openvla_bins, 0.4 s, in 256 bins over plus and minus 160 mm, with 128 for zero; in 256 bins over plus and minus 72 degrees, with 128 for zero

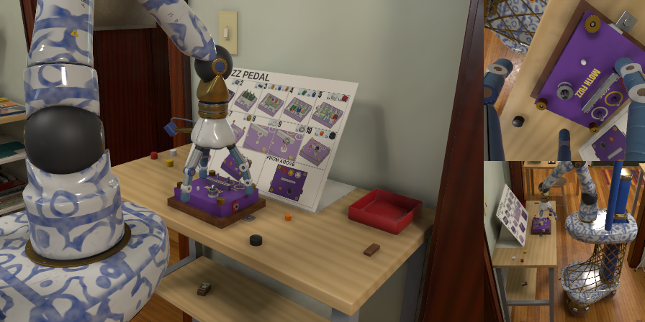R -62 50 940, -3 94 33, 65 -23 72, 138, tips 0 -77 148, 67 37 149, -67 39 148. Base. Camera 432, 0 -94 -34

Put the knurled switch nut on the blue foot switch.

128 127 128 128 125 128 249 128 135 128 124 126 128 132 126 128 128 128 128
